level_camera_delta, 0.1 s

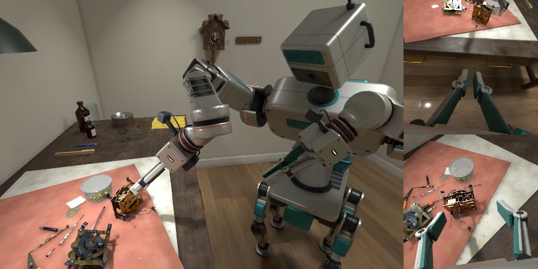R -154 347 487, -65 72 26, 37 0 93, 108. L 172 328 449, -74 67 3, 4 0 100, 12. Camera 468, -1 41 91, 100 2 0

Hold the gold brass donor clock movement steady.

R481520482500500500500 L500502499500500500500
